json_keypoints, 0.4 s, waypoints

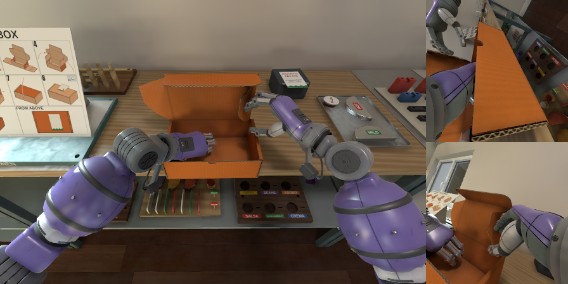R 539 -98 979, 51 61 -61, 63 21 75, 41, tips 15 19 124, 21 73 125, 4 75 126, -13 76 122. L 536 57 853, 60 8 -80, -22 97 -6, 76, tips 8 -2 123, 17 -93 125, 4 -93 125, -12 -94 122. Base. Head 0 48. Camera 167 0 1301, 67 0 -74, 0 -100 0
{"right": {"points": [477.8, -171.4, 1051.6, 519.8, -104.8, 956.1, 558.1, -91.8, 1001.3], "thumb": [15.0, 18.6, 124.3], "index": [21.2, 72.9, 125.0], "middle": [3.9, 75.5, 125.5], "ring": [-12.5, 75.5, 121.9]}, "left": {"points": [464.3, 47.6, 948.9, 526.1, 104.3, 850.5, 546.8, 10.5, 856.5], "thumb": [7.6, -1.7, 123.4], "index": [17.1, -93.2, 124.7], "middle": [3.8, -92.8, 125.3], "ring": [-12.3, -93.9, 121.6]}, "base": [0.0, 0.0, 0.000], "head": [0.001, 0.836]}

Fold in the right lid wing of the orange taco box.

{"right": {"points": [499.8, -121.5, 1054.0, 541.1, -53.6, 958.8, 579.4, -39.8, 1005.5], "thumb": [15.2, 18.4, 124.3], "index": [21.6, 75.4, 125.1], "middle": [4.0, 75.6, 125.6], "ring": [-12.5, 75.4, 121.9]}, "left": {"points": [465.9, 48.5, 939.9, 525.4, 106.3, 840.7, 546.4, 12.3, 845.4], "thumb": [14.8, -1.4, 124.1], "index": [21.4, -92.3, 125.7], "middle": [3.9, -92.1, 125.3], "ring": [-12.3, -93.5, 121.6]}, "base": [0.1, -0.1, 0.000]}
